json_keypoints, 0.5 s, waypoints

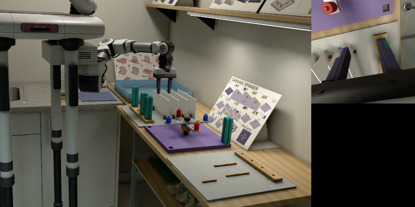R 627 -11 200, 1 0 -100, -99 11 -1, 48. Base. Camera -265 -1623 644, 45 85 -27, 89 -45 6
{"arm": {"points": [626.0, -11.0, 319.8, 660.7, -14.8, 200.1, 593.5, -7.6, 199.5]}, "base": [0.0, 0.0, 0.000]}

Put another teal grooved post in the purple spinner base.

{"arm": {"points": [587.7, 68.9, 303.7, 621.4, 65.0, 183.7, 554.2, 72.2, 183.7]}, "base": [0.0, -0.1, 0.000]}
